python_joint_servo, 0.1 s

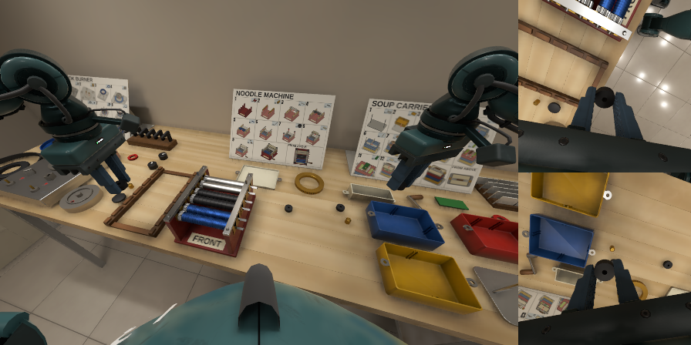R joints 88 69 -69 117 -81 109 -146, 377 -308 226, -1 -1 -100, -27 96 0, 25. L joints 120 69 -105 117 -75 97 137, 378 309 223, 0 0 -100, -100 1 0, 25. Torso joints 438. Base. Head 0 42. Camera 111 0 493, 74 0 -67, 0 -100 0
right.servo_j([1.544, 1.197, -1.196, 2.039, -1.415, 1.896, -2.546])
right.gripper.move(0.025)
left.servo_j([2.086, 1.212, -1.838, 2.041, -1.314, 1.689, 2.385])
left.gripper.move(0.025)
torso.move(0.438)
base.move(0.000, 0.000, 0.000)
head.move(0.000, 0.733)

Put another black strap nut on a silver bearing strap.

right.servo_j([1.542, 1.195, -1.198, 2.033, -1.418, 1.893, -2.551])
right.gripper.move(0.000)
left.servo_j([2.083, 1.204, -1.840, 2.033, -1.314, 1.688, 2.384])
left.gripper.move(0.001)
base.move(-0.009, -0.003, 0.026)
